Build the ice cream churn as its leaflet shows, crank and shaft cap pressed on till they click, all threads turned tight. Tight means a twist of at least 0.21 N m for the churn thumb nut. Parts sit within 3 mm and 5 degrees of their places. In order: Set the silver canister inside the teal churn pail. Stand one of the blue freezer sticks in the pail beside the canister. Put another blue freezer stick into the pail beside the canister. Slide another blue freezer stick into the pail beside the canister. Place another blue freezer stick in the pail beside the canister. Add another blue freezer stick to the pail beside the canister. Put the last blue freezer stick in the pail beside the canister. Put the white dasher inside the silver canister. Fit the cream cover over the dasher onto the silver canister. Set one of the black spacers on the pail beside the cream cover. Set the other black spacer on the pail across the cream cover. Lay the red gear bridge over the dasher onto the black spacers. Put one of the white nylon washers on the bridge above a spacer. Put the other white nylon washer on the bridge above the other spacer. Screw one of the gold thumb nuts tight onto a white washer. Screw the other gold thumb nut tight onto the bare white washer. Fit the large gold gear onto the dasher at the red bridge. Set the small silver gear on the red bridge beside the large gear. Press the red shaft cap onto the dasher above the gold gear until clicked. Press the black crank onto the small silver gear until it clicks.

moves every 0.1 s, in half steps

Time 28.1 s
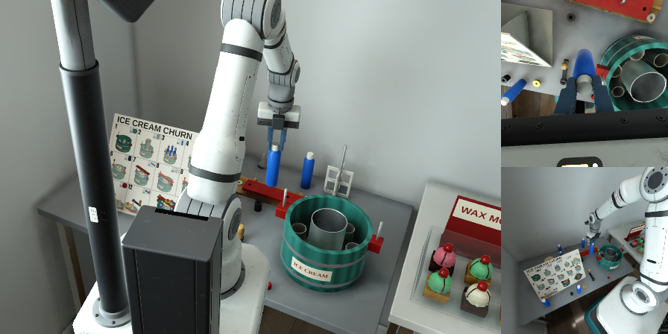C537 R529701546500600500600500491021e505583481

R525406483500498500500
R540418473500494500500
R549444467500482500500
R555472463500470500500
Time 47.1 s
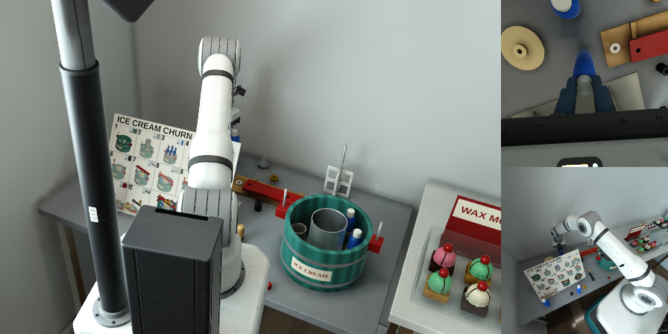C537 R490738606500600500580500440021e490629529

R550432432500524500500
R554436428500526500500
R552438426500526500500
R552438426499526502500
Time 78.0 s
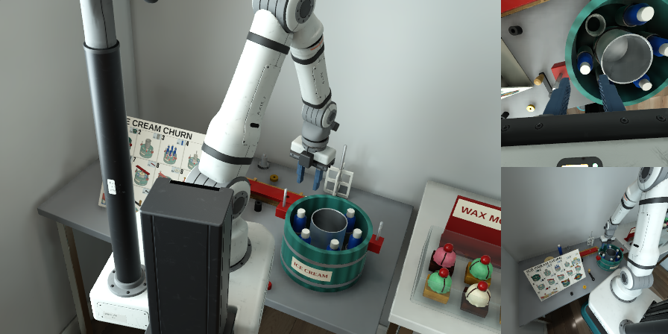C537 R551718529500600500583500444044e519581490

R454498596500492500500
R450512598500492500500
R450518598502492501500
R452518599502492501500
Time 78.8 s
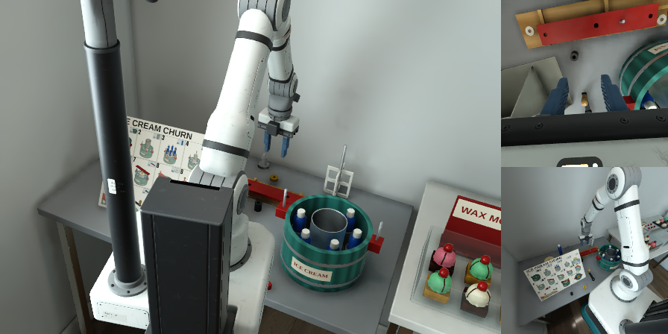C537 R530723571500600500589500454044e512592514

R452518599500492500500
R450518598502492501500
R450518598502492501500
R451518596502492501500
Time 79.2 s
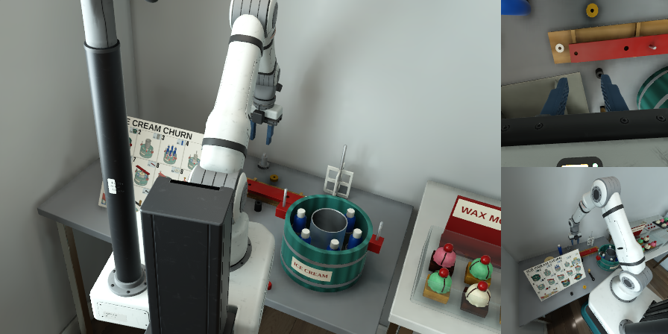C537 R519727592500600500591500460044e507602527

R453518597502492501500
R452518599500492500500
R450518598500492500500
R451518596502492501500
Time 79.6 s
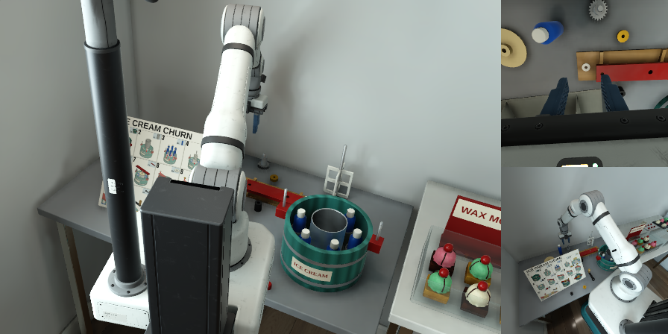C537 R509730613500600500594500465044e501616539

R456516590503492500500
R464512573503494500500
R474508553502496501500
R484504528
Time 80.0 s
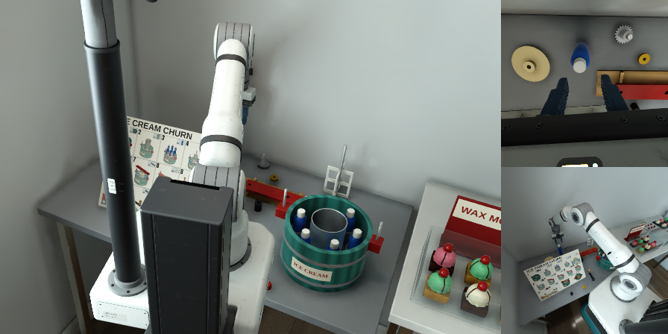C537 R500733629500600500595500469044e497630548

hold
hold
hold
R503520500
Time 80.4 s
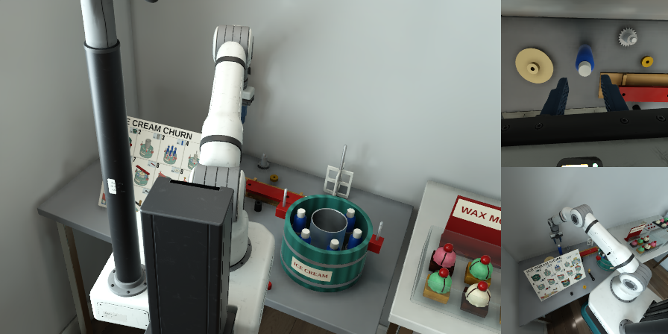C537 R500733630499600501595501470044e497631548

R504540501
R502548501498500499500
R502542501
R498538499
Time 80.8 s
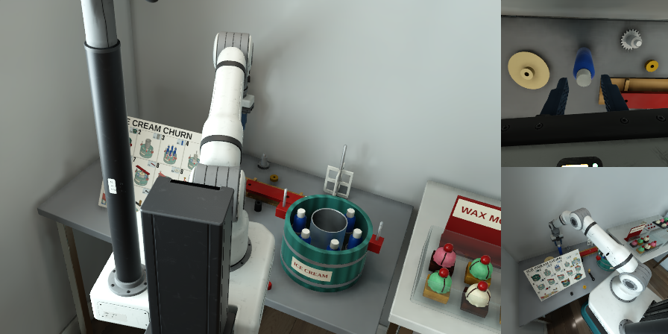C537 R500742630500600500595500470044e497637551

R501534498
R500522500
hold
hold
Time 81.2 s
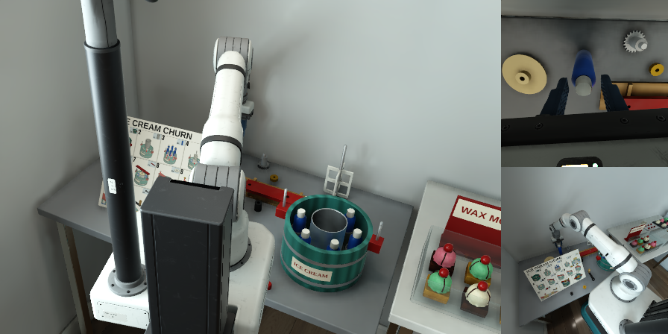C537 R500747630500600500595500470044e497640552

R500498497500500500472
hold
hold
hold
hold
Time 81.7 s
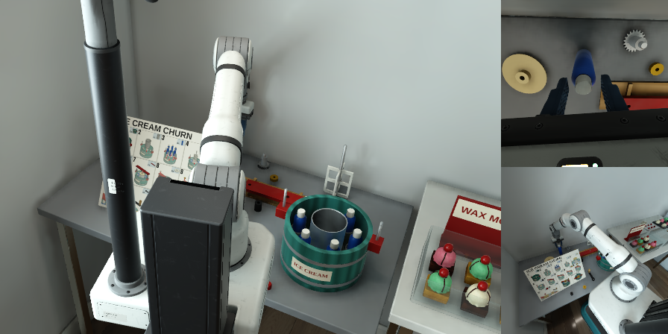C537 R500747630500600500595500470044e497639552

hold
hold
hold
hold
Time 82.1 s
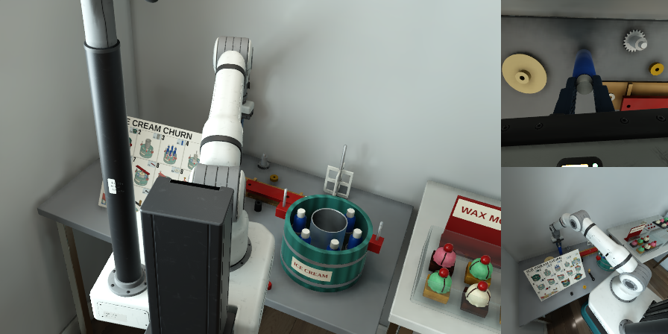C537 R500747630500600500595500470022e497639552

hold
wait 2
R501474498
R507448490
R525438466
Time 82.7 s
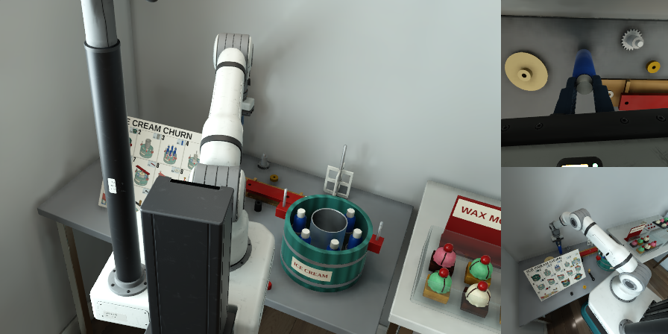C537 R501742629500600500595500470021e497635550

R541446441
R552452426
R555456422500498500500
R555460419
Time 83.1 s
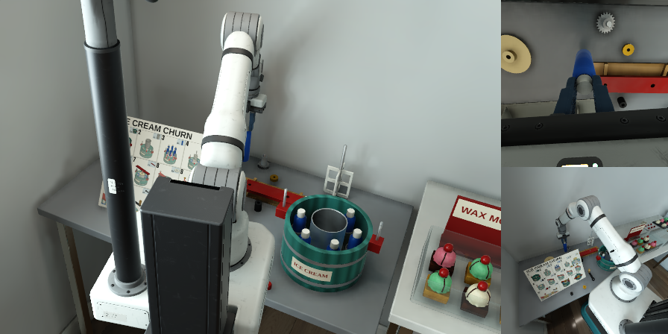C537 R511732615500600501595500470021e503618541

R555460419
R557460420
R557460420
R557460420
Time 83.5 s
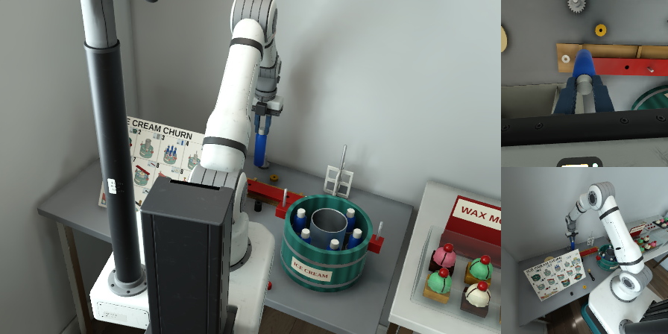C537 R523724598500600501596500471021e509604529

R554460420
R554460420
R557460420
R557460420
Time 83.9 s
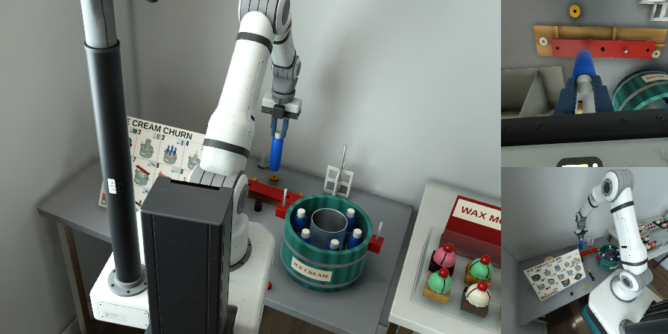C537 R535715581500600501596500471021e513594516

R557462420
R555462422498498499500
R555460422
R557460420
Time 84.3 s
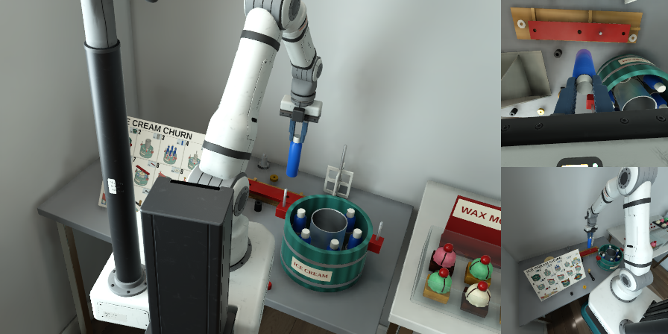C537 R547707564500600500596500471021e516586502

R555460419500500500500
R557462420
R555464422
R554474423
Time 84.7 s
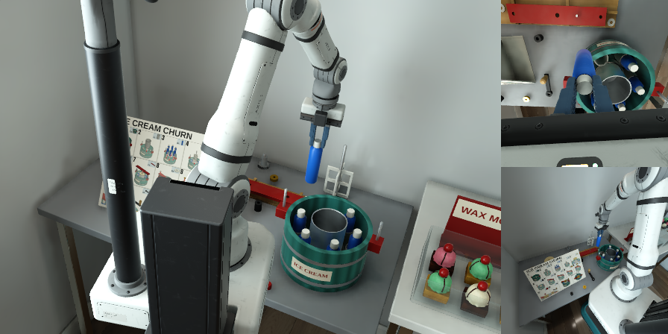C537 R560699546500600501596500471021e517581489

R550490430
R534514453
R517532477
R504526495
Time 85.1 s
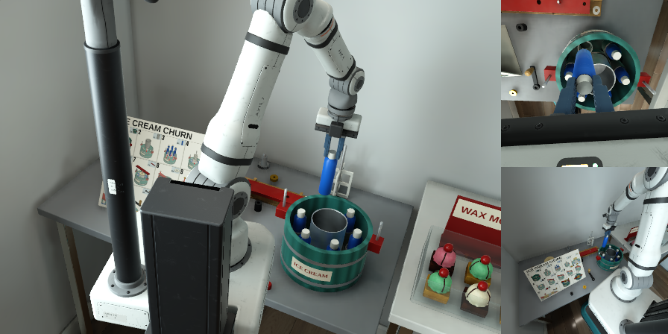C537 R567701535500600500596500471021e520580486

R500510500
hold
hold
R501526498
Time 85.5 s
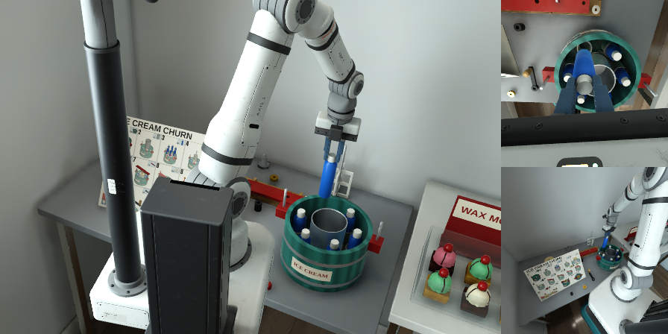C537 R567703535500600500596500471021e520581486

R502556497
R501578498
R502582501
R500570500
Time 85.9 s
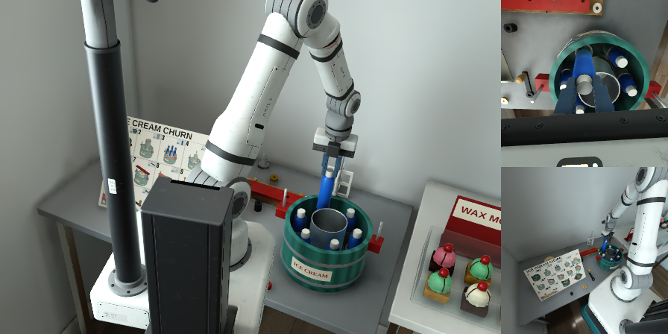C537 R568718535500600500596500471021e528586494

R500550497
R500538497
R498538499
R500550500
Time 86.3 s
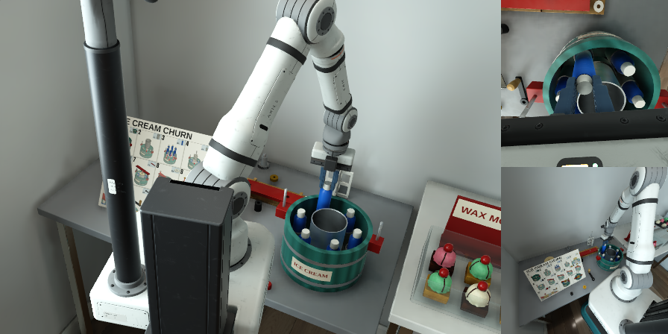C537 R567728535500600500596500471021e533591499

R500562500
R500562500
R500552500
R500538500
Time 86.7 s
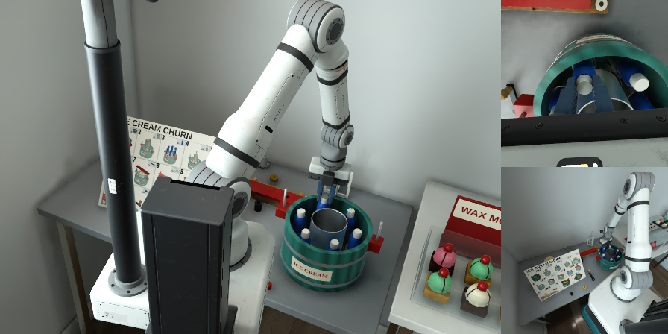C537 R568741535500600500596500471021e540598506

R500524500
R498512499
hold
hold
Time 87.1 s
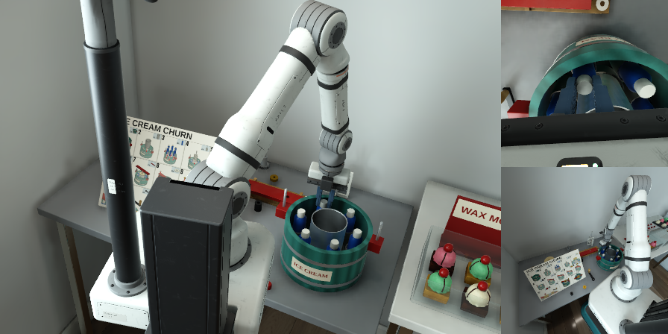C537 R567744535501600500596500471021e541601507

hold
R500502500500498500513
R500500500
R500500500500500500500
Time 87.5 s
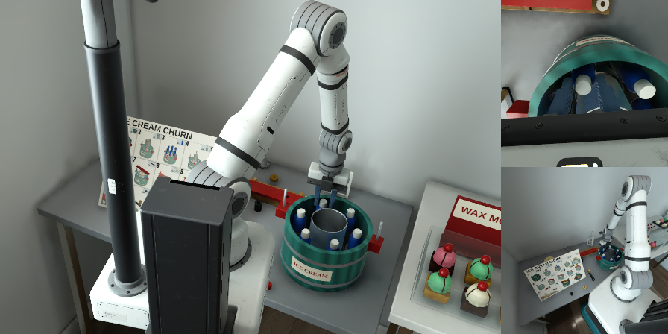C537 R568744535501600500596500472035e541601507

hold
hold
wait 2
R500470500
R502442504500500500503
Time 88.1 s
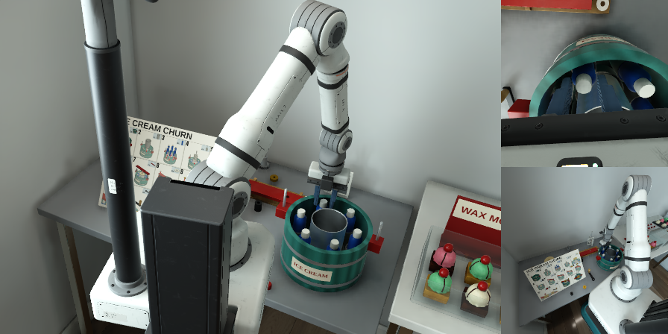C537 R568742535500600500596500472034e540599506

R512434531500502500500
R525444563
R536458589500502500500
R539468599500504500500
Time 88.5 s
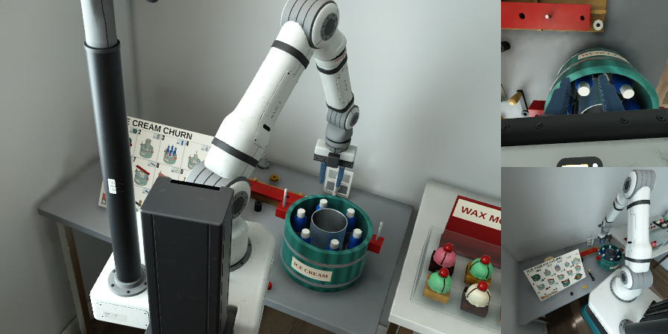C537 R572729547501600500596499471037e536596505

R539472599500504500500
R541474600500504500500
R541474600500504500500
R539474599502504501500
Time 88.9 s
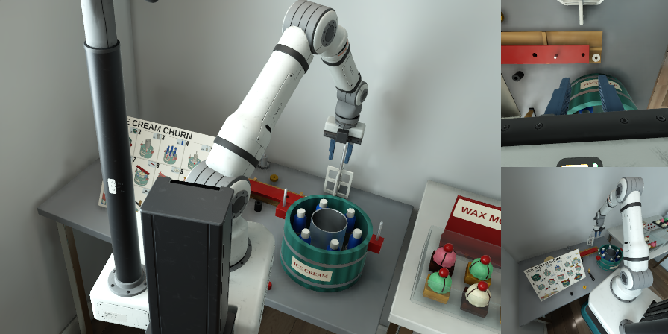C537 R581723569500600500595500468037e538603514

R539474599503504500500
R537476595501504498500
R529480576
R522486554500502500500
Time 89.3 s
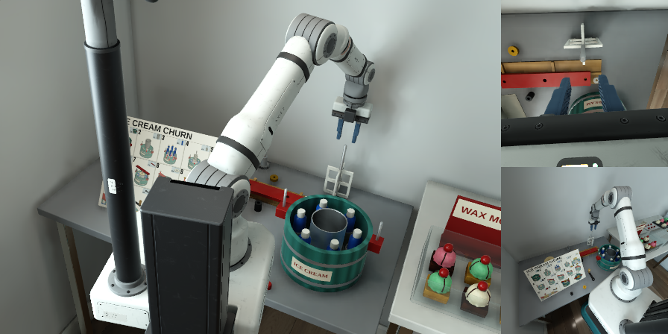C537 R588718588500600500594500465037e541614523

R513492527
hold
R499498502
hold
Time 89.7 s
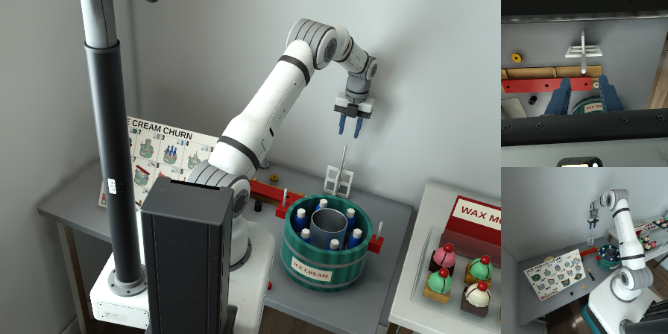C537 R590717592500600500594500465037e541617524

R500502500
R498520499
R498538499
R498546499
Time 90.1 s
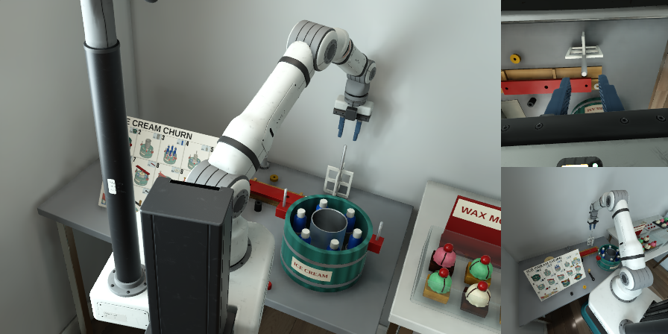C537 R589721592500600500594500465037e542618525

R498544499
R500542500
R500542500
R500538500
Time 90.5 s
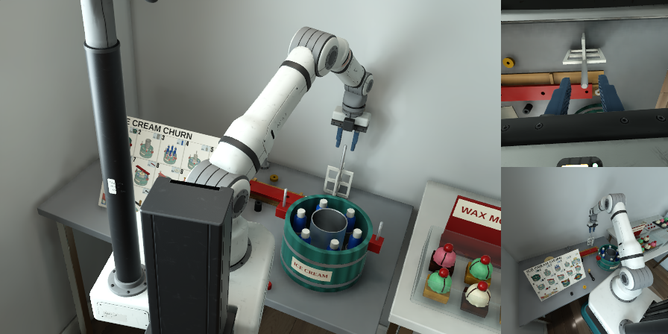C537 R589731592500600500594500465037e544623528

R498534499
R500518500
R500506500
hold
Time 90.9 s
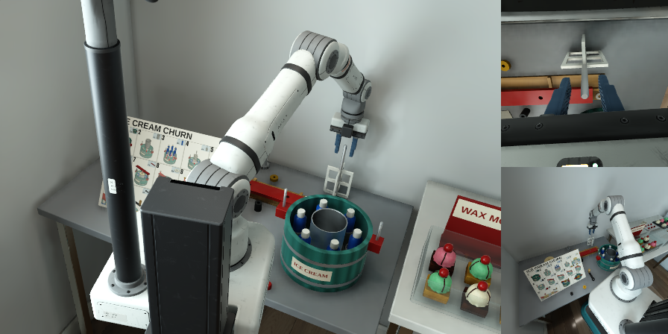C537 R589736592500600500594500465037e544625529

R500500500502500501463
hold
hold
hold
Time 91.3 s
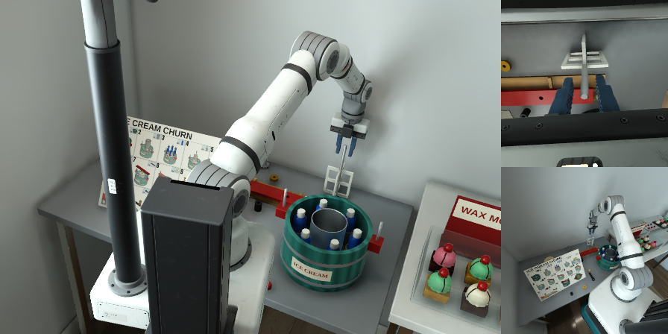C537 R589736592500600501594500465026e545625529

hold
hold
hold
hold
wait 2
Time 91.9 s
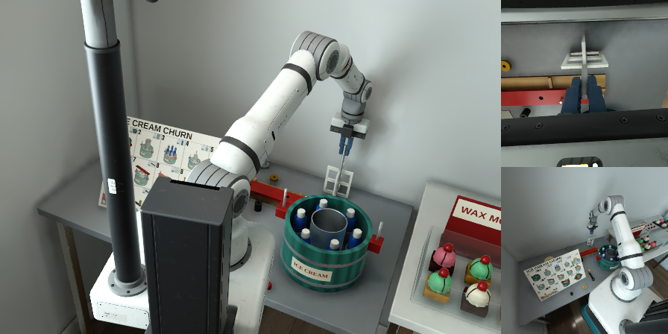C537 R589736592500600501594500465009e545625529

R498472499
R500442497
R500414497
R498400493
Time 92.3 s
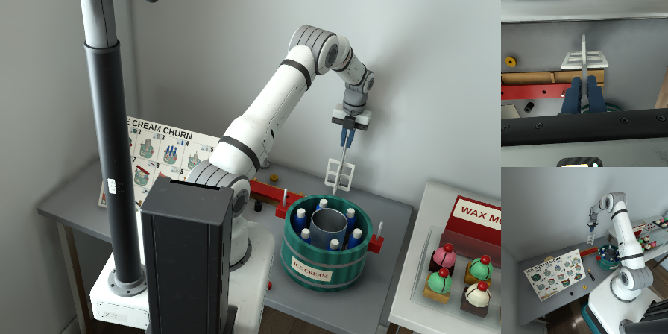C537 R589725591500600501594500465009e543620526

R495394484
R491398468
R487408450
R483420435498502499500
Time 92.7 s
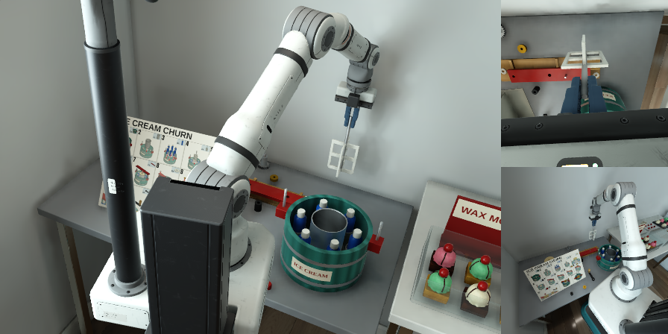C537 R587704585500600501594500465009e537606517

R479436420
R475448409500502500500
R475462402
R473472398
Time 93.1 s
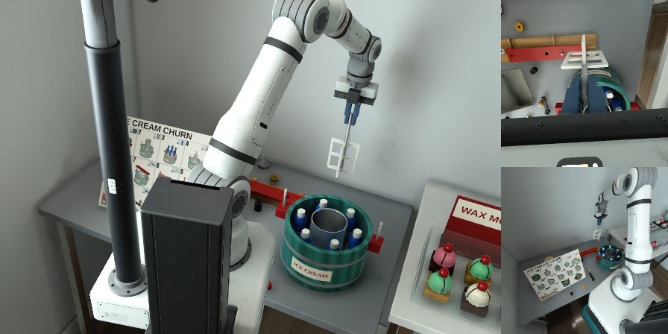C537 R582692566501600501593500463009e530591502

R472478400499502502500
R472478400
R473478398
R473478398
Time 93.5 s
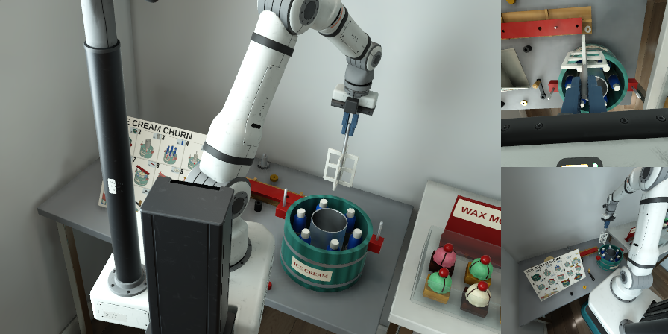C537 R577688544500600501593500463009e522581487

R472478397498502499500
R472480400
R474492404
R477506413499502502500
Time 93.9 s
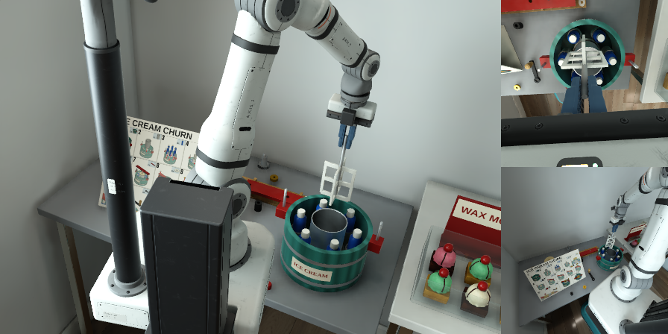C537 R571685523501600501592500462009e511575473

R484526441
R493536472
R498528493
hold
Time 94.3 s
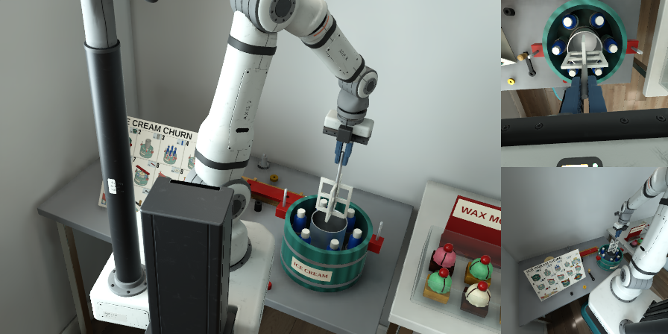C537 R569691515500600500592500461009e510574470

hold
hold
hold
hold
